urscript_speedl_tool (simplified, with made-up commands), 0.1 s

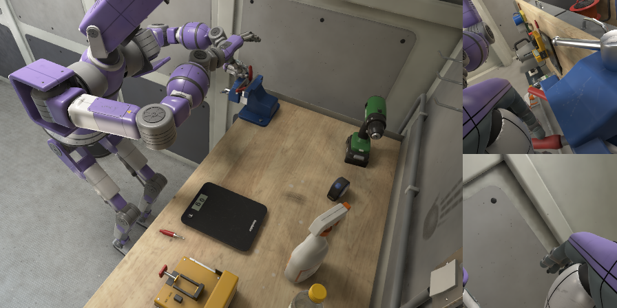R 90 562 1032, 69 60 41, 34 -77 55, 96, tips 15 -11 123, 21 105 125, 4 106 125, -13 107 122. L 104 657 1065, 88 18 -45, 46 1 89, 8, tips 15 -31 124, 16 -64 125, 7 -43 71, -10 -40 64. Camera 1693, 5 72 69, 100 -6 0

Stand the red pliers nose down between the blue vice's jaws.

right: speedl(in_tool([0.000, 0.000, 0.000, 0.00, 0.00, 0.00]), a=5)
right: rq_move(0)
right: set_thumb([0.000, 0.000, 0.000])
right: set_index([0.000, 0.000, 0.000])
right: set_middle([0.000, 0.000, 0.000])
right: set_ring([0.000, 0.000, 0.000])
left: speedl(in_tool([0.000, 0.000, 0.000, 0.00, 0.00, 0.00]), a=5)
left: rq_move(234)
left: set_thumb([0.000, 0.000, 0.000])
left: set_index([0.000, 0.000, 0.000])
left: set_middle([0.000, 0.002, 0.011])
left: set_ring([0.000, 0.000, 0.000])
